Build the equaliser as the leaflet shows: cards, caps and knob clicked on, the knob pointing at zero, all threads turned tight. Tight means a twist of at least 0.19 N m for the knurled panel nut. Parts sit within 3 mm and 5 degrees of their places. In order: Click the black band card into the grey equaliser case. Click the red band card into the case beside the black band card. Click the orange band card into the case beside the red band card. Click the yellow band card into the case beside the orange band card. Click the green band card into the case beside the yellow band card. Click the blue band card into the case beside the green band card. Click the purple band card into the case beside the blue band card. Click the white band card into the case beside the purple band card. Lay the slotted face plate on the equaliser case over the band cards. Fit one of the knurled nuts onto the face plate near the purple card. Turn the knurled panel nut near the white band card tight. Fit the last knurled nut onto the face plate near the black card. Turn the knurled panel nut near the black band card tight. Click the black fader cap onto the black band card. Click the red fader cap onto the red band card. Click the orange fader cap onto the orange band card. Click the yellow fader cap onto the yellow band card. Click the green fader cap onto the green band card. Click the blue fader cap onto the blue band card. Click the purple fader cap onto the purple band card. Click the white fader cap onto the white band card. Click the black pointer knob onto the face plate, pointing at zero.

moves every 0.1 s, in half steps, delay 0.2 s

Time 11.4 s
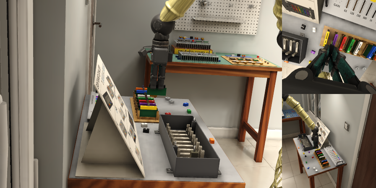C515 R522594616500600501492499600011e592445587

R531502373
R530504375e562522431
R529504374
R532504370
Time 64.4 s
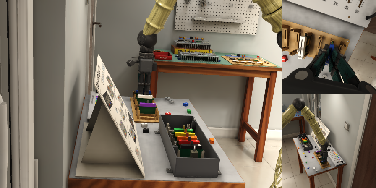C515 R510615671500600500493500600011e562454639

R506402489
R514422465
R522456434e537478438
R527486403e531488426
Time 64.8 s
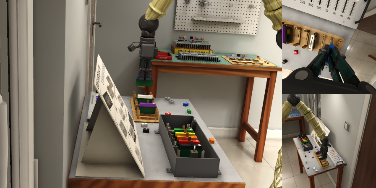C515 R511597669499600500493500600011e572444634

R530504384e532492423
R535508377e535494424
R539504376e539494424
R540502373e542496425
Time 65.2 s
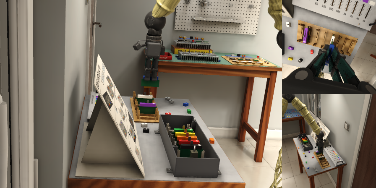C515 R517594647500600501493499600011e580440618

R540504373e544498424
R538506374e546502423
R536506375e548506424
R538504374e552508427
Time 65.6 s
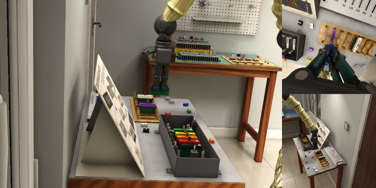C515 R526595619500600501493499600011e590439600

R538504374e555510428
R536504375e555512428
R536506375e557516429
R534504380e556518436
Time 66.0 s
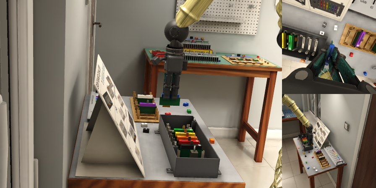C515 R534597592500600501493499600011e602442582

R530504395e550518446
R521510426e528516465
R509518458e505514482
R503514483e494506496
